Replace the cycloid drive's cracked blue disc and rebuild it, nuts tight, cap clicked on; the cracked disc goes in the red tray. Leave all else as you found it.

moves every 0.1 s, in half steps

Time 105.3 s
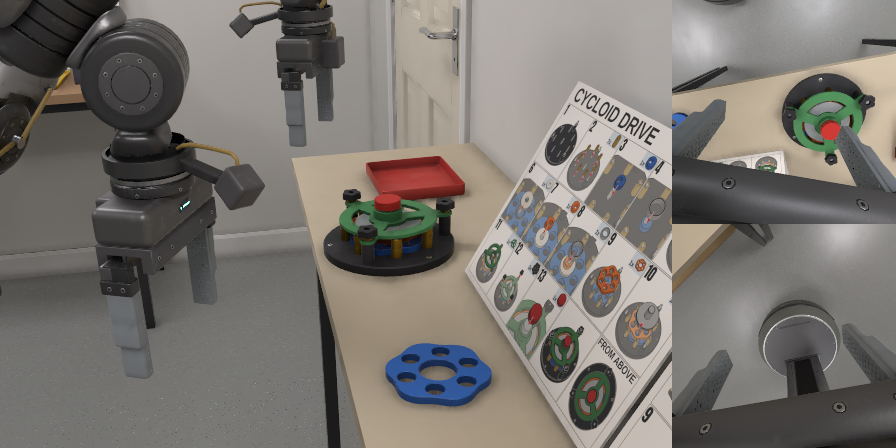C523 R462586394500600500472500404110e410488360 L489576507500600500528500596110e433498537

hold
R500498500
R500496500
R500492500e500490500 Le502496503
R499486498e502484499 Le505492506
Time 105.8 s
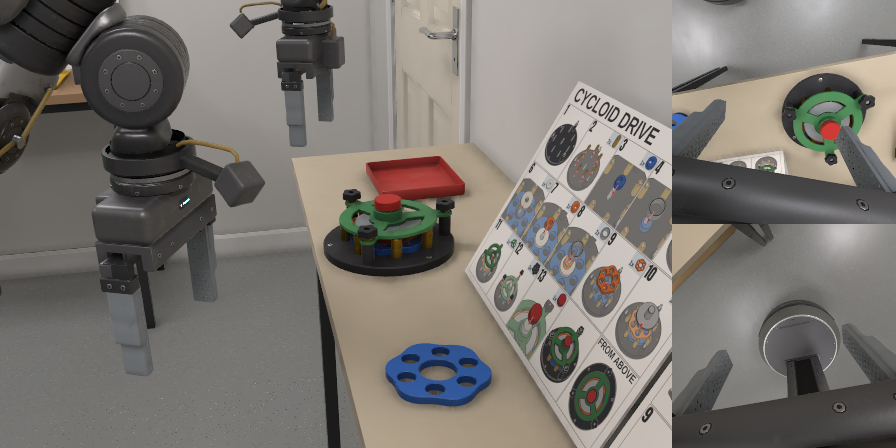C523 R462585394500600500472500404110e410487360 L489576507500600500528500596110e433497537

R499482498e502480499 Le506490508
R500478500e500478500 L499502498e507490509
R500472500e500472500 Le507486509
R500470500e500468500 L500502500e510484510
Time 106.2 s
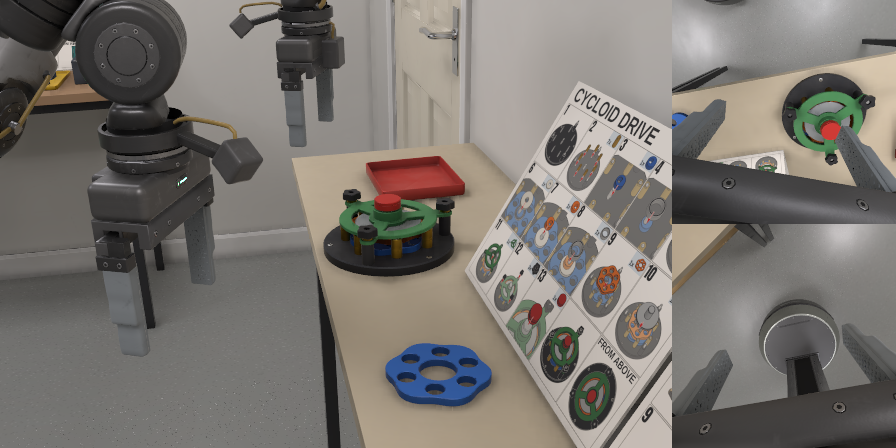C523 R462580394500600500472500404110e410482360 L489576507500600500528500596110e435495539

R500466500e500466500 Le510484510
R500464500e500464500 Le512482511
R500460500e500460500 Le513480510
R499458498e500458500 Le513478510
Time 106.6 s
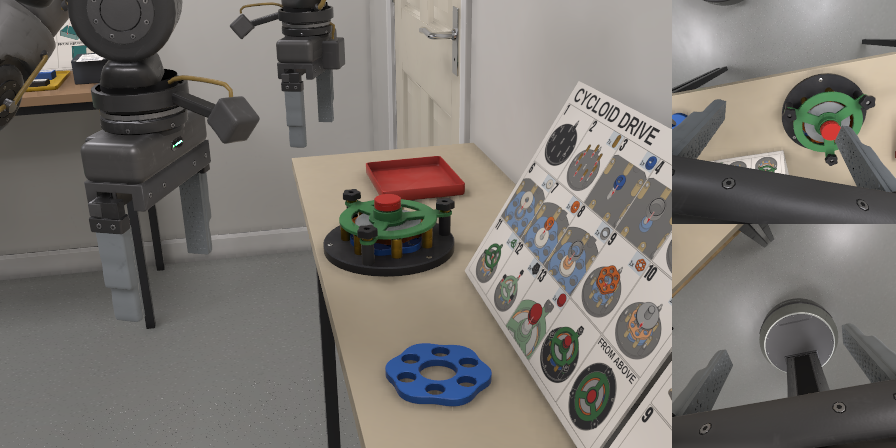C523 R462572394500600500472500404110e410474360 L489576507500600500528500596110e437491540

R499458498e500458500 Le513480510
R500456500e500458500 Le515480509
R500454500e500456500 Le513478507
R500454500e497456500 Le513478507
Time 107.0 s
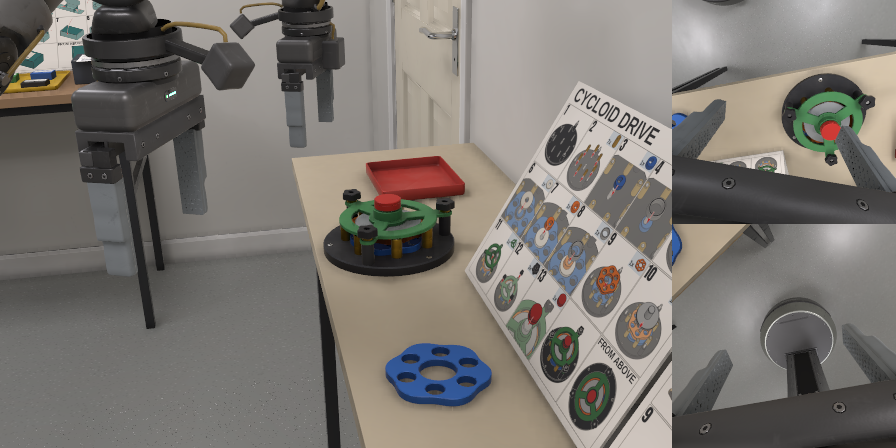C523 R462564394500600500472500404110e410465360 L489576507500600500528500596110e440486542

R499452498e497456500 Le513480507
R500454500e497456500 Le515480506
R498456501e500456500 Le514478504
R500458500e500458500 Le514478504
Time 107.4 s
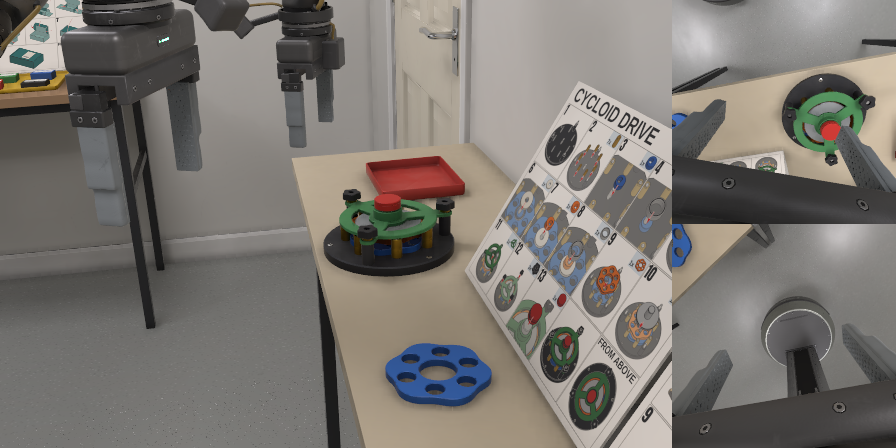C523 R462553394500600500472500404110e410456360 L489576507500600500528500596110e444482543

R499458498e500458500 Le515478503
R499462498e502460499 Le515480503
R500464500e503460500 Le514480502
R500468500e506462501 L499498498e514480502
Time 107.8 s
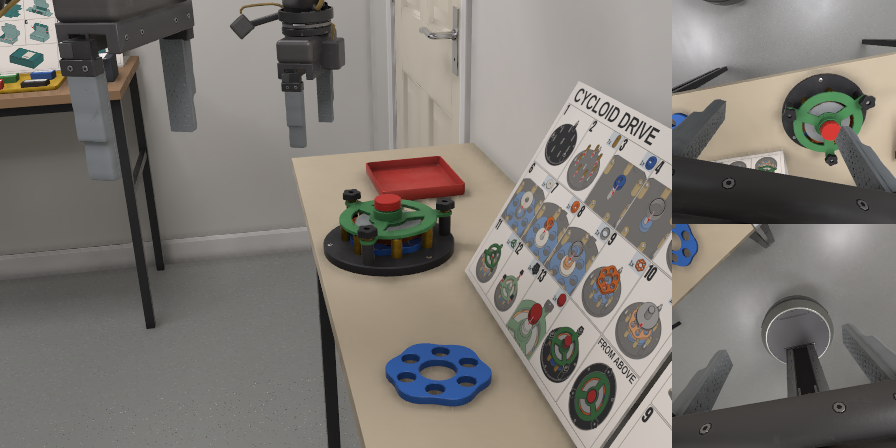C523 R462546394500600500472500404110e410447360 L489576507500600500528500596110e447477543

R500472500e503468500 Le511484501
R500476500e502476499 Le508488501
R500480500e500480500 Le506490501
R500482500e500482500
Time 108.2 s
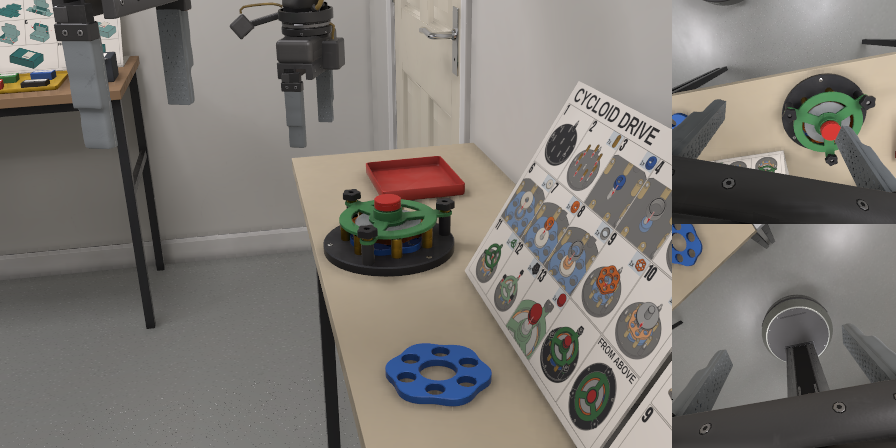C523 R462540394500600500472500404110e410442359 L489576507500600500528500596110e449475543

R499488498e498488501 L500498500
R499492498e499494498 L500498500
hold
R500498500
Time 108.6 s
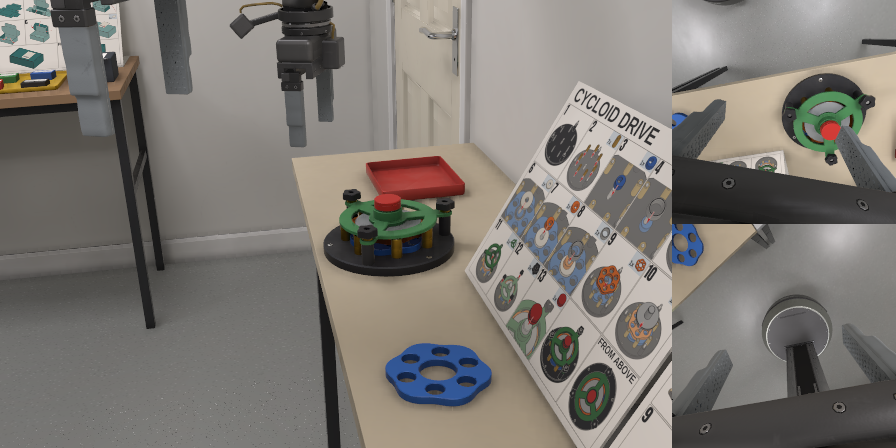C523 R462538394500600500472500404110e410440359 L489576507500600500528500596110e450474543

hold
hold
hold
B501500504
B504500511
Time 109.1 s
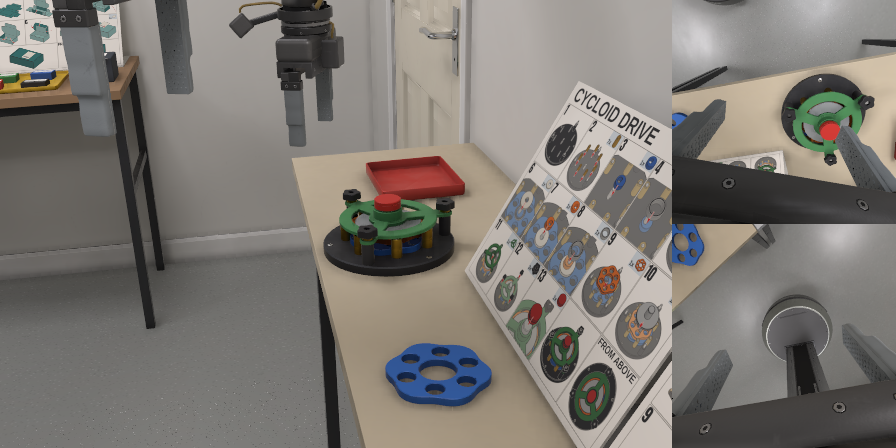C523 R462538395500600500472500404110e411440360 L488576508500600500528500596110e450474543

B507500521
L500500503 B510500531
R502500503 B513500540
B516501548
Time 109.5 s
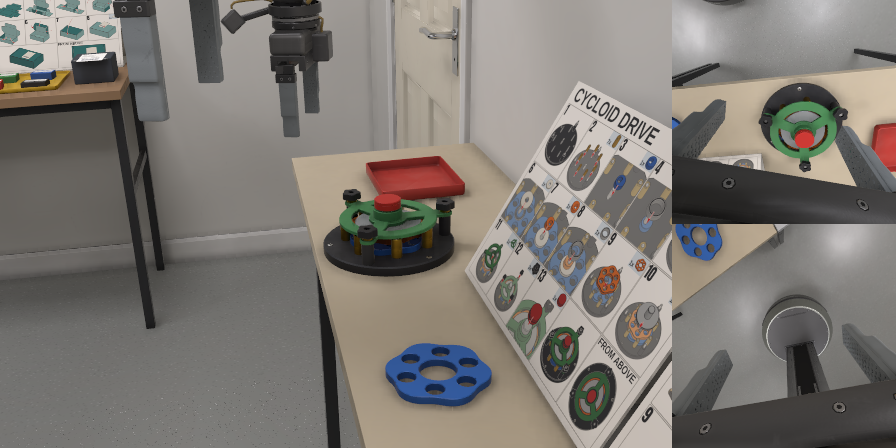C523 R469538403500600500480500402110e420440364 L485576518500600500520500598110e443474550

B518501556
R501500502 L498500501 B520501563
B522501568
R500500503 B524502572
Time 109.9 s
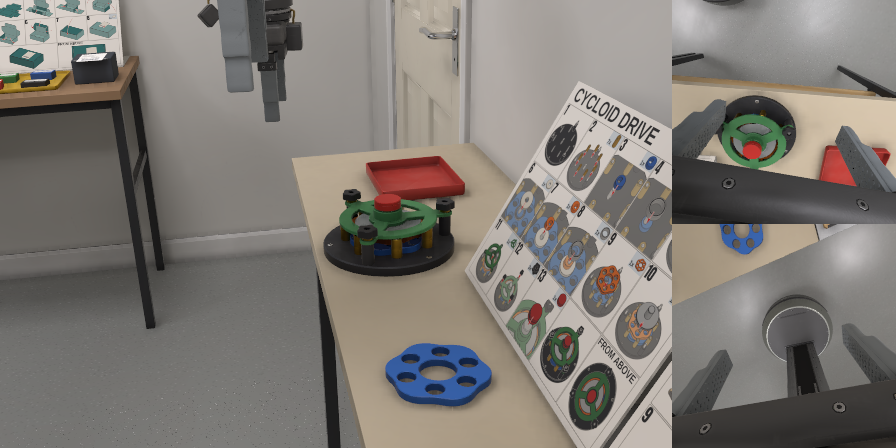C523 R481538426500600500501500400110e438440375 L472576542500600500499500600110e427474563

L498500501 B526502579
B526502581
B526502580
B527502582
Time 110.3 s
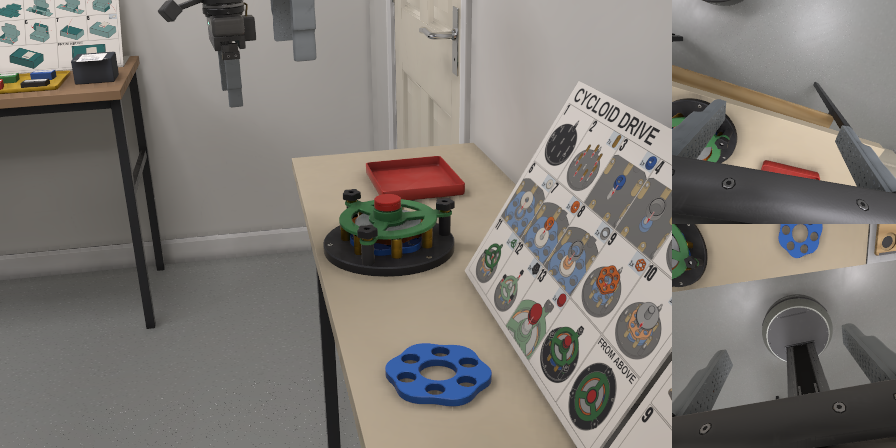C523 R487538451500600500522500402110e459440395 L455576563500600500478500598110e403474575

B527502581
B526502580
B525502577
B524502574
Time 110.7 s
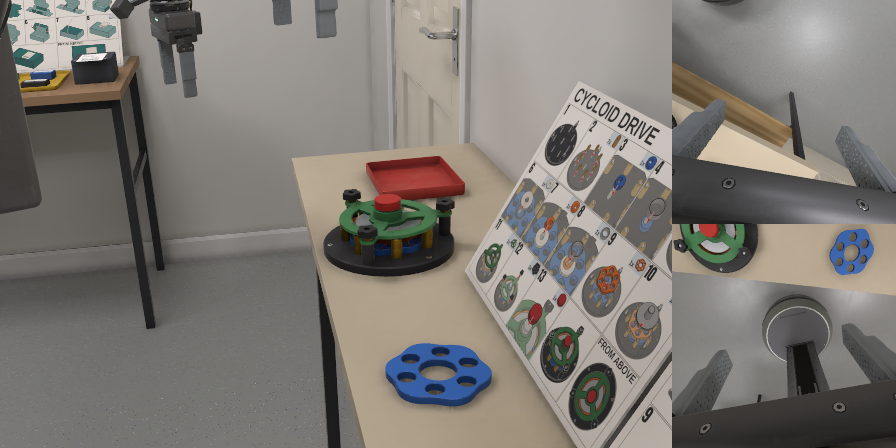C523 R489538481500600500545500410110e474440420 L431576581500600500456500590110e378474581

B523502568
B520502561
L502498499 B518501555
B515501546
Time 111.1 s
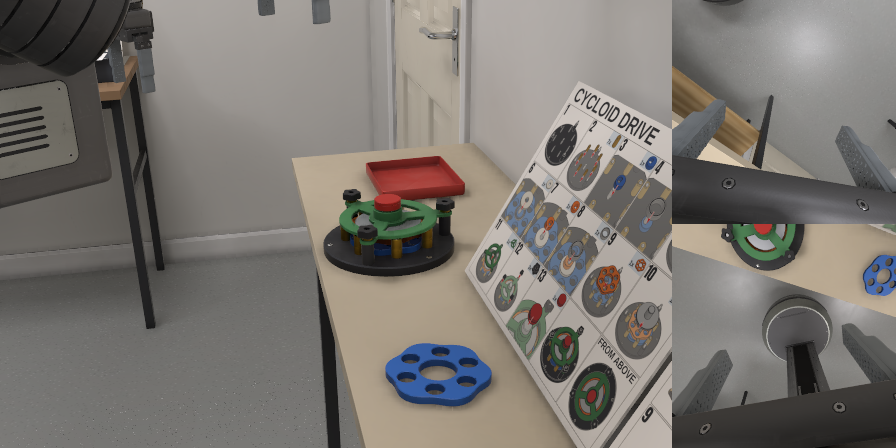C523 R485538504500600500561500421110e482440441 L409576592500600500439500580110e357474581

B513501538
R502500496 B510501531
L502500499 B507501521
B504501511
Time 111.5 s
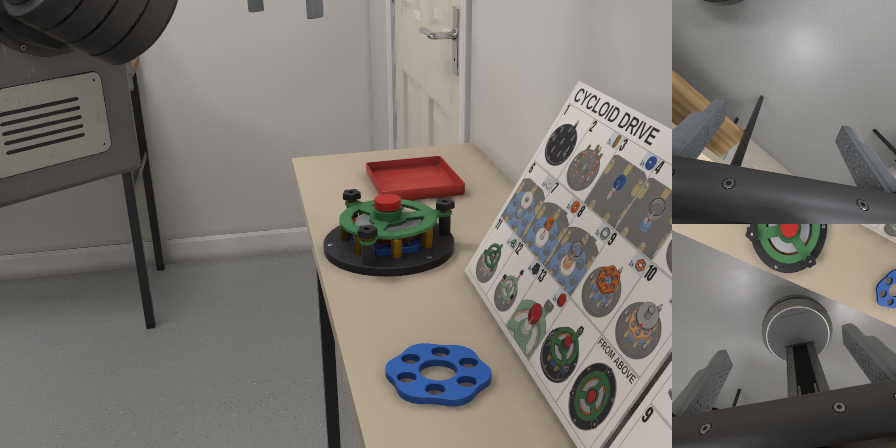C523 R481538515500600500568500427110e485440452 L397576596500600500432500573110e347474580

R502498496 L503498498 B501501501
R502498496 B500501491
B500501480
B500501468
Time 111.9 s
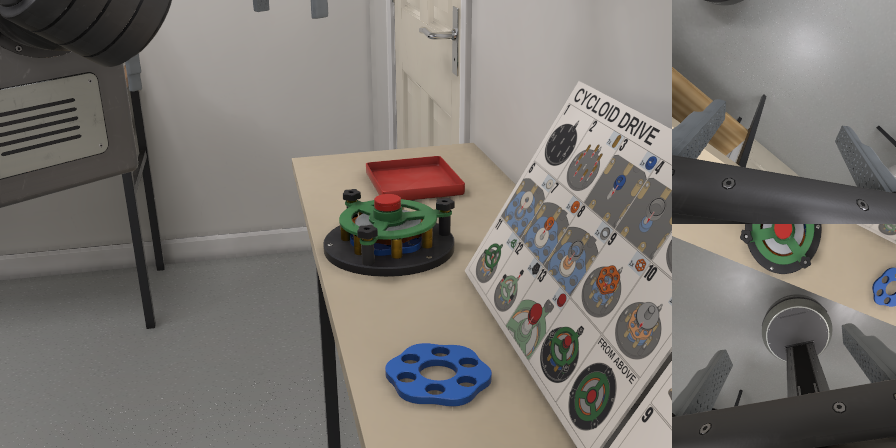C523 R484538512500600500565500424110e485440450 L403576595500600500435500576110e351474581

R504500499 L504500499 B499501457
B500501449
L503498498 B500501442
R500500497 L502498499 B500501433
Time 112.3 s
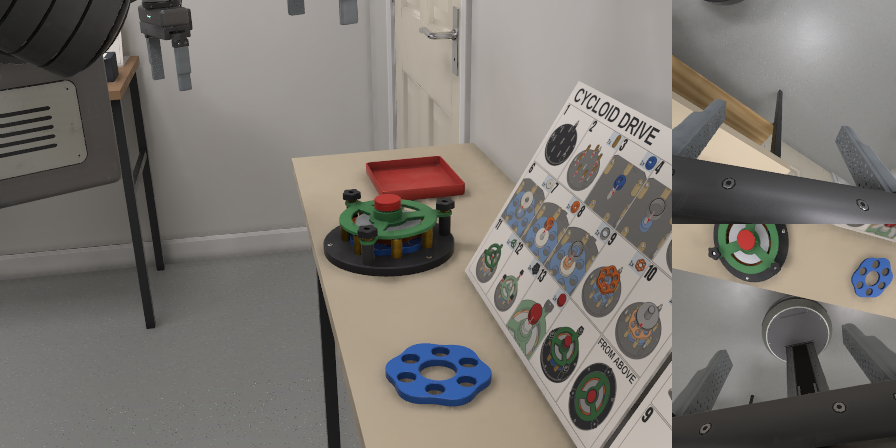C523 R495538497500600500552500415110e486440437 L429576592500600500448500585110e372474587

R500500497 B500501427
R500500497 L502498499 B501501423
B500501420
B500501420
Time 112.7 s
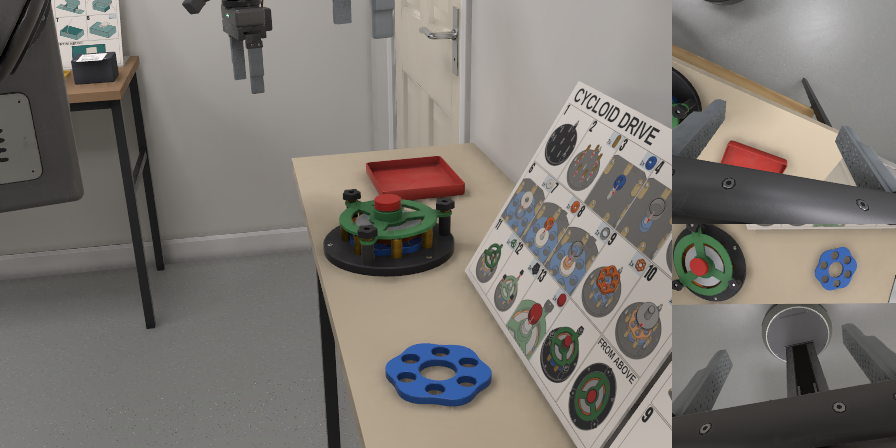C523 R506538473500600500531500405110e484440417 L464576581500600500469500595110e407474588

B501501420
B501501423
L500500500 B501501424
B501501430
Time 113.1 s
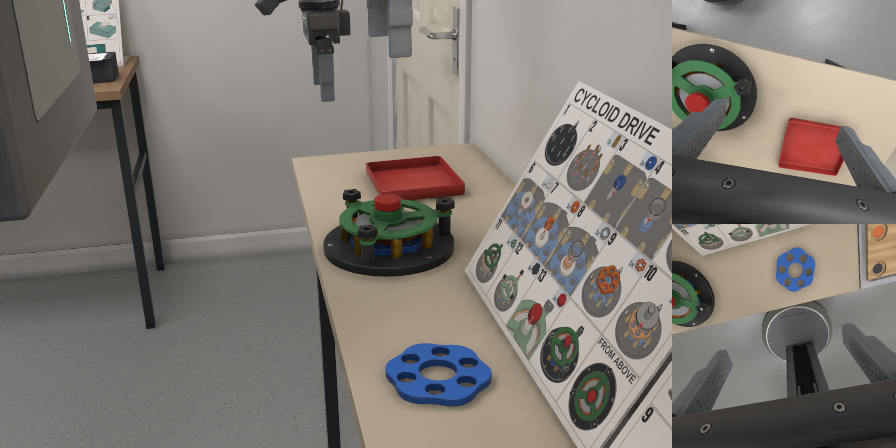C523 R511538447500600500509500400110e477440398 L495576562500600500491500600110e442473582

B501501435
B501501443
L497500500 B501501453
L497500502 B501501462
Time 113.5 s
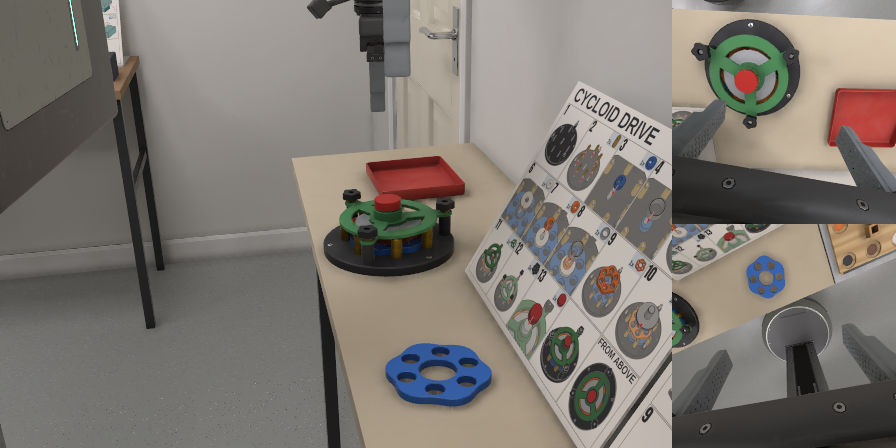C523 R512538428500600500493500400110e469440384 L514576544500600500507500600110e466474572

R498500504 L497500502 B500501472
B500501483
L497500502 B501501493
R500498503
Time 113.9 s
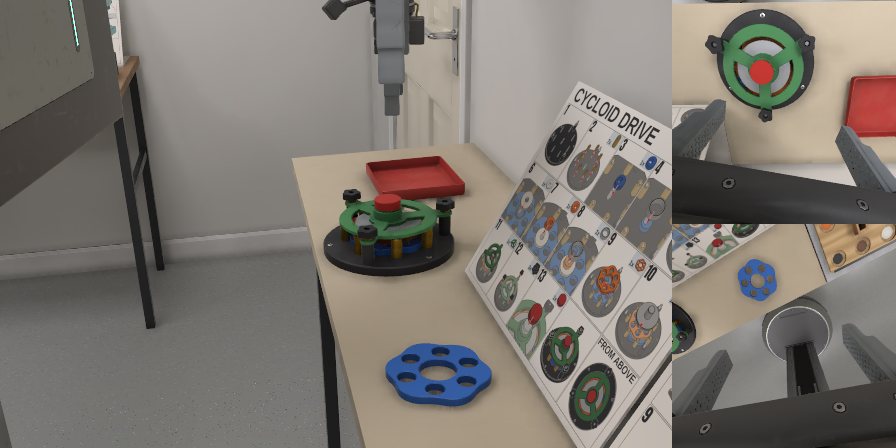C523 R511538424500600500489500401110e466440381 L518576539500600500511500599110e474474568

hold
hold
hold
L499498498
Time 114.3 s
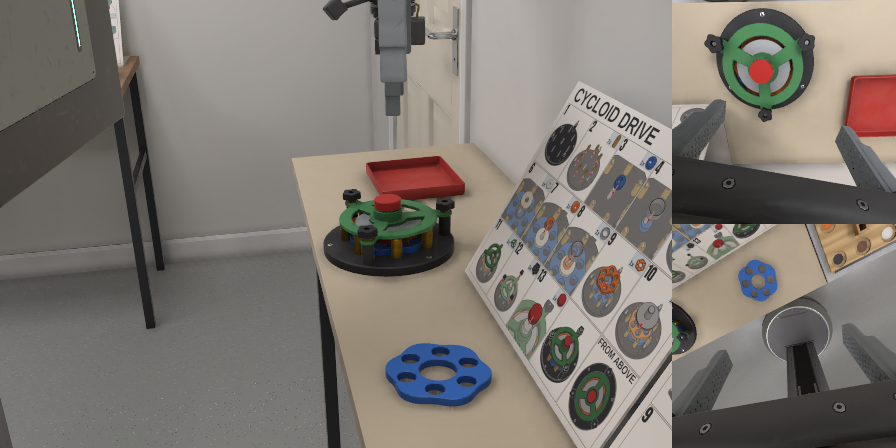C523 R511538424500600500489500401110e466440381 L518576540500600500511500599110e474474568

R499500498
hold
hold
B500500500
L498498501
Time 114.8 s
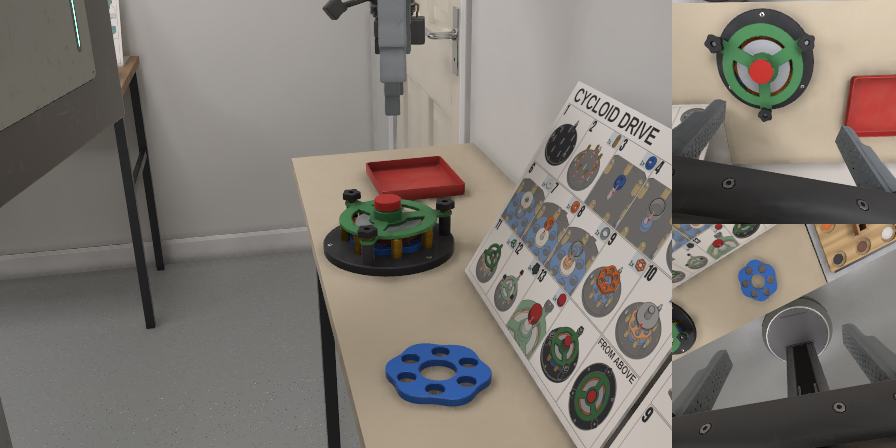C523 R511538424500600500489500401110e466440381 L518576540500600500511500599110e474474569

L498496507500502500500
L496496514502506499500
L493494521502508499500
L491492527500510497500
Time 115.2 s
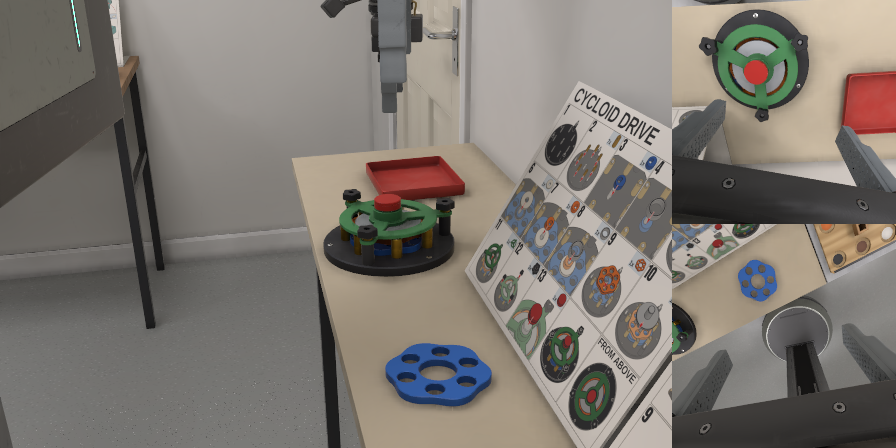C523 R511538424500600500489500401110e466440381 L517575542501600501515499599110e472474570

L491490533502512496500e473494514
L486492540503514498500e468492515
L481492541503518498500e465496517
L478492543503520498500e458502524
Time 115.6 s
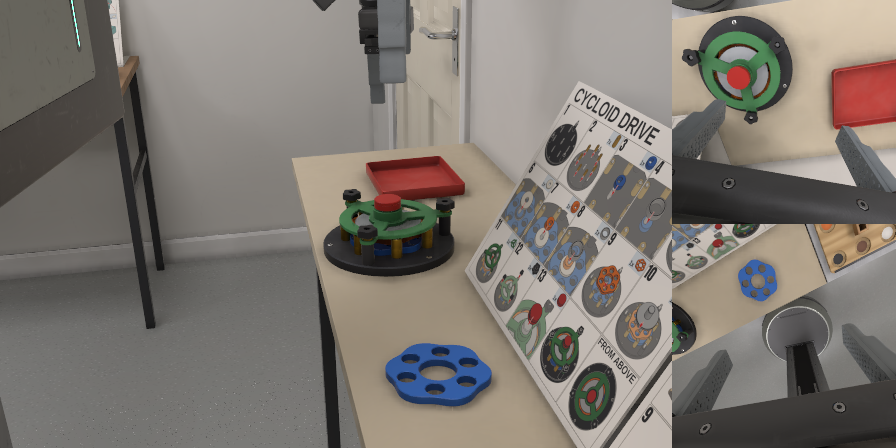C523 R511538424500600500489500401110e466440381 L515573549503600501523498597110e465473574

L473494547503522498500e453504525
L472498548500526497500e452508526
L468502546500528497500
L467506542499532498500
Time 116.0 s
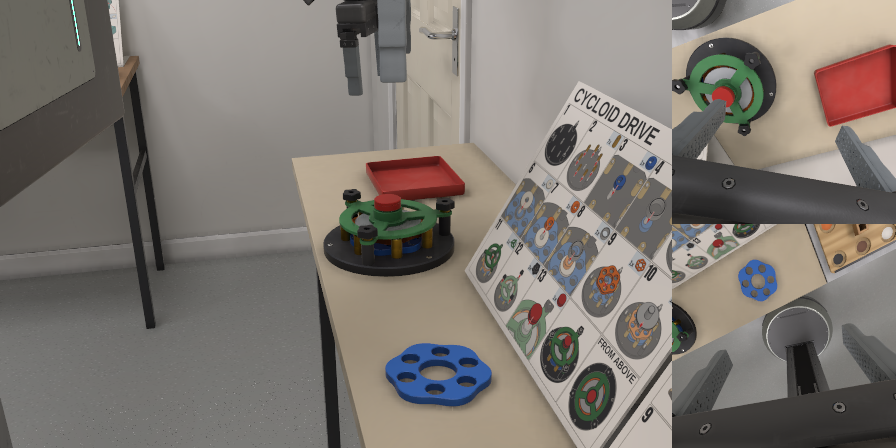C523 R511538424500600500489500401110e466440381 L509573560506600501543497590110e454475580

L463512537499534498500
L462518530499538498500
L462524523497542500500
L464530516496546498500e458542524
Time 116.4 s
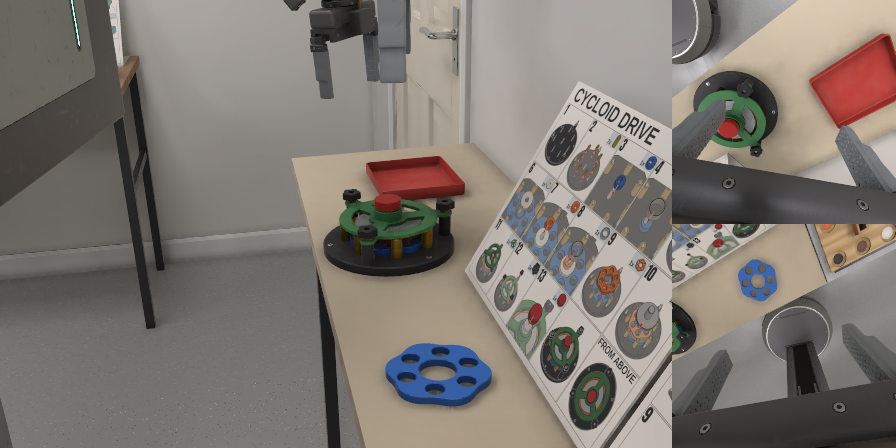C523 R511538424500600500489500401110e466440381 L501576567506600497566498575110e444481586

L467534506493550498500e459554525
L469540497492554496500e466560522
L473544486492558496500e472558520
L480546475492562493500e484564515
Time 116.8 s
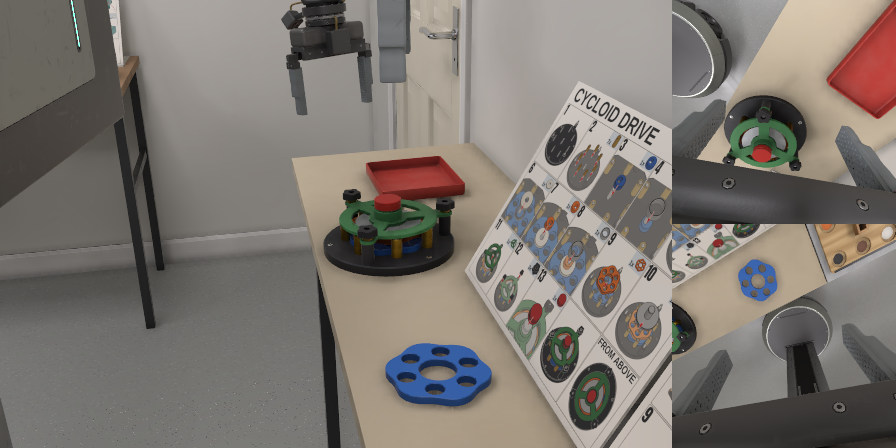C523 R511538424500600500489500401110e466440381 L495585567506599489590499544110e436493591

L487546464491566492500e490564513
L492544458491570492500e500566510
L497542451493574491500e511566507
L505538445493574488500e521562504
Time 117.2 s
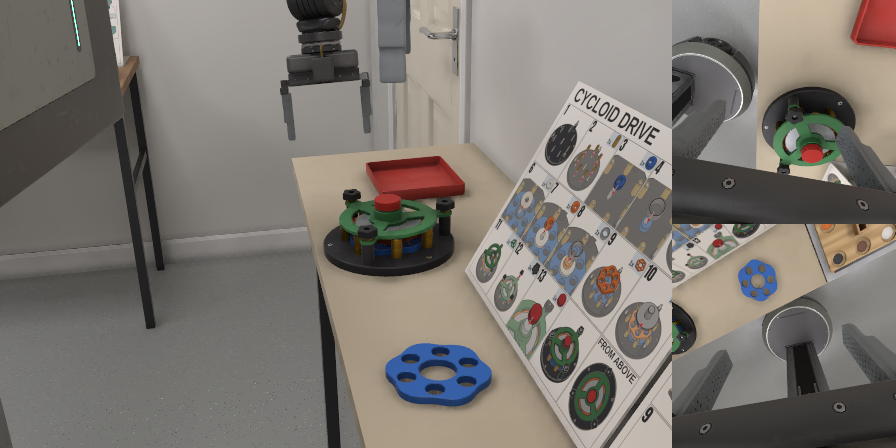C523 R511538424500600500489500401110e466440381 L493594559504598480600495495110e436507593

L508536440492578486500e527554499
L513530439493580485500
L515524439495582484500e541548493
L519518441496582483500e547540491
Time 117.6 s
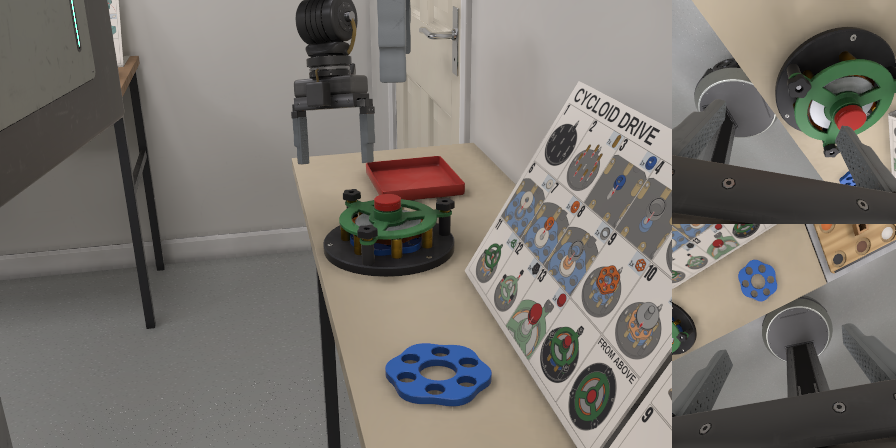C523 R511538424500600500489500401110e466440381 L495601546501596473579483442110e443518592

L522512444498582481500e551524487
L523506448499582480500e553514486
L522500454502582480500e556506483
L523498461503578482500e555502482
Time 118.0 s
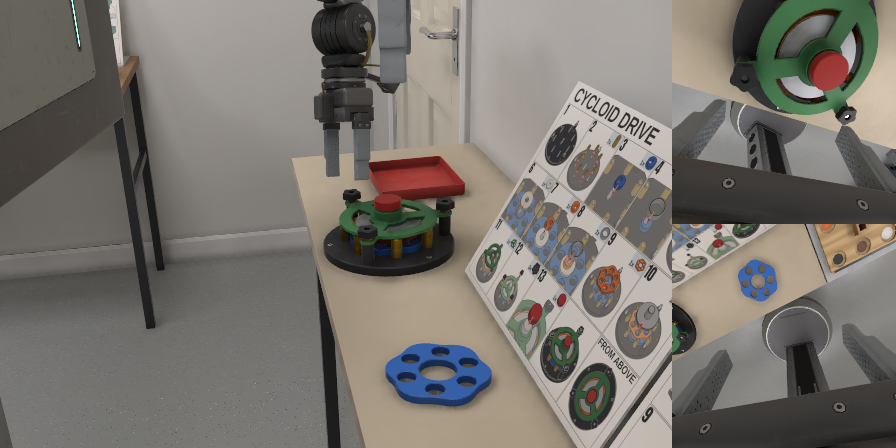C523 R511538424500600500489500401110e466440381 L500603535497596473529475408110e454522589

L523494468505576483500e553496480
L523490474506572485500e551490480
L524488478509570485500e548482480
L523486484510566487500e545474479
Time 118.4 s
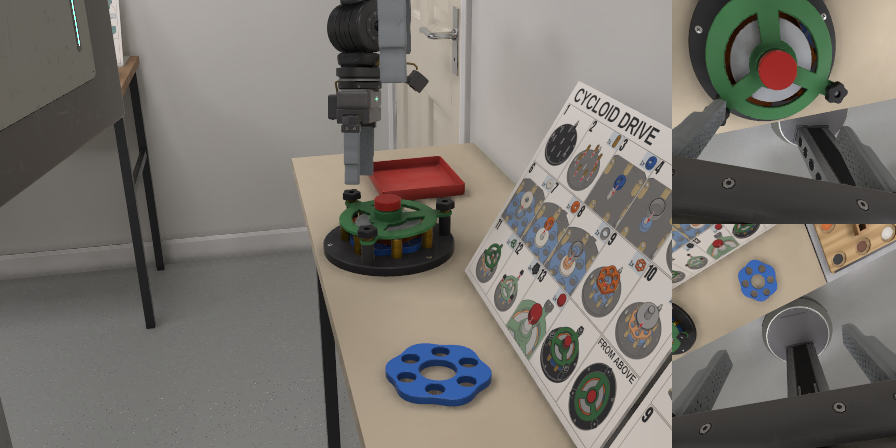C523 R511538424500600500489500401110e466440381 L504601529495598479474479406110e465520584

L522482490510562487500e541474480
L520480497511558488500e535474483
L517482499511552491500e531472481
L517482502512548493500e531472481
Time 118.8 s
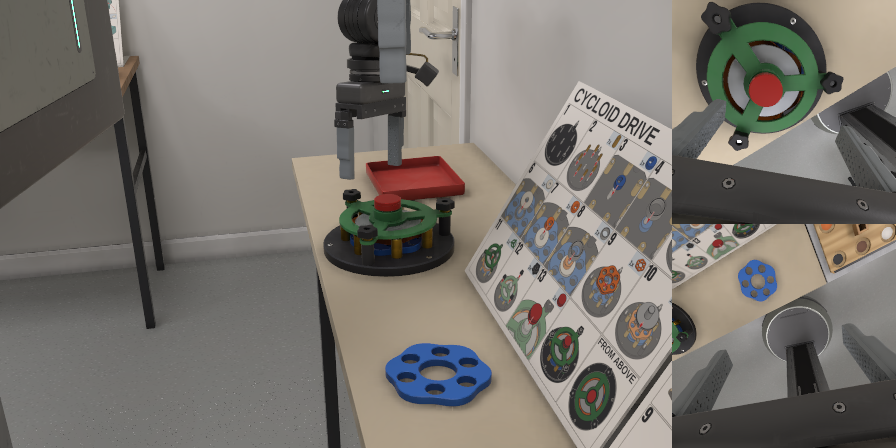C523 R511538424500600500489500401110e466440381 L509597528497599488436489424110e473514580

L517482505511542494500e525472483
L515484506509536495500e518472488
L512484506509530495500e516478488
L509486505507524497500e513482490
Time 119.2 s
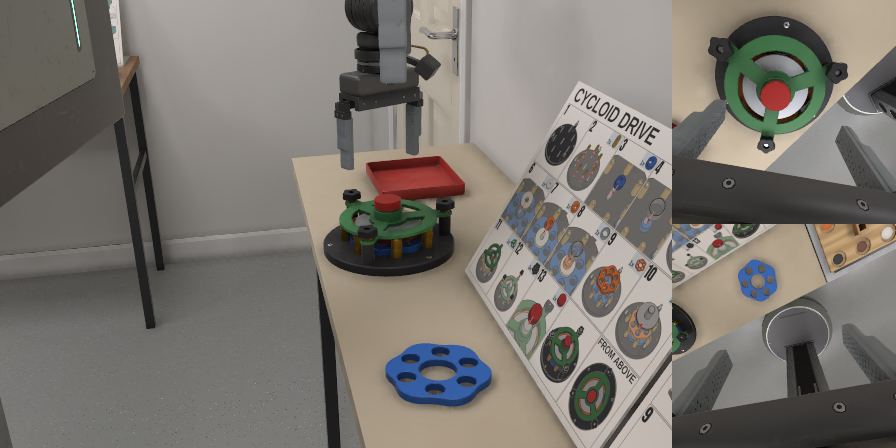C523 R511538424500600500489500401110e466440381 L512594529499600496417497444110e477509577

L507488505506520498500e508484494
L507492505504514499500e506486495
L504496502504508499500
L503496500502504499500
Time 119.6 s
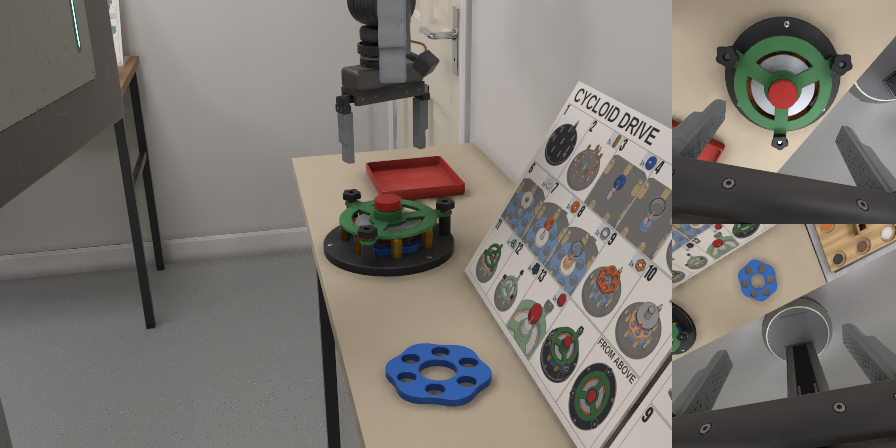C523 R511538424500600500489500401110e466440381 L513592530500600499412499453110e479506576

L500498500
L498500501500500500500
hold
L499500498500500500460
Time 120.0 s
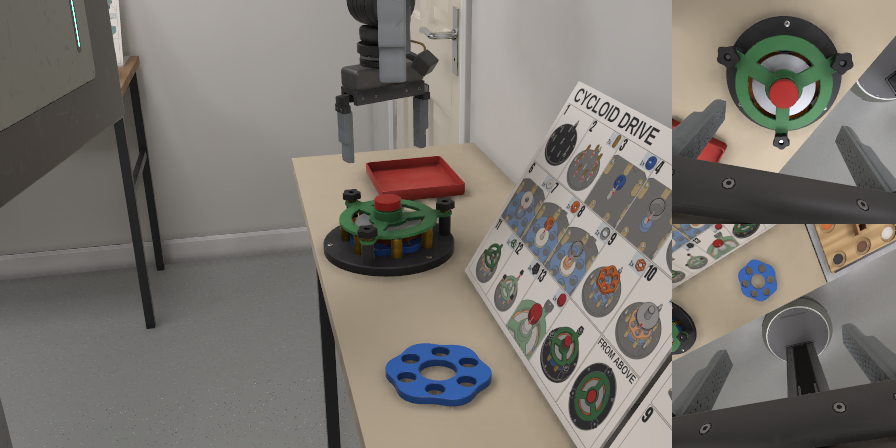C523 R511538424500600500489500401110e466440381 L513592530500600500411500454110e479506576

R494498487500510500500 L500508497500512500460e503494498
R487496467500522500500 L500522497500528500460e508494494
R477492442500530500500 L500536497501536502460e512504493
R466492419500532500500e487486416 L499548498501540502469e511516494
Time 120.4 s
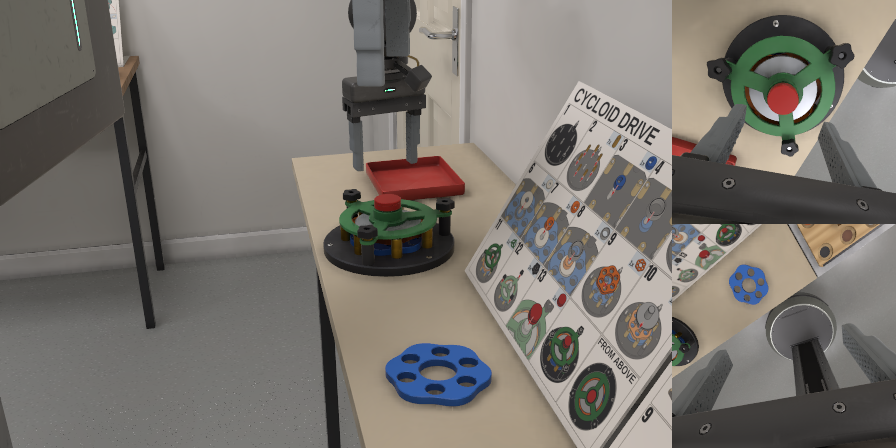C523 R509537418500600500476500403110e465438375 L514596530500600500405500469073e480506575

R461490403500534500500e486494393 L499546498500540500500
R459488397500532500500e486500383 L500536497499540498500
R458488396500532500500e482508378 L500522497499528498500
R456488397498532501500e476514381
